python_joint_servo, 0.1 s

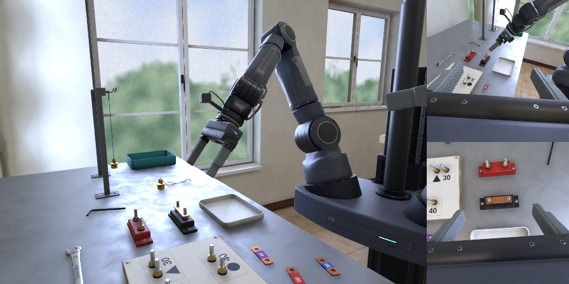R joints 26 7 30 121 112 -31 62, 478 -265 141, 59 -12 -80, -19 -98 0, 110. L joints 11 13 -3 97 56 87 69, 436 147 308, 8 -97 -24, -100 -9 3, 110. Torso joints 488. Camera 857 263 316, -61 -77 -18, -78 62 -2
right.servo_j([0.449, 0.128, 0.531, 2.120, 1.951, -0.536, 1.085])
right.gripper.move(0.110)
left.servo_j([0.194, 0.221, -0.059, 1.689, 0.980, 1.515, 1.199])
left.gripper.move(0.110)
torso.move(0.488)

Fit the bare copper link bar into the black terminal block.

finish()
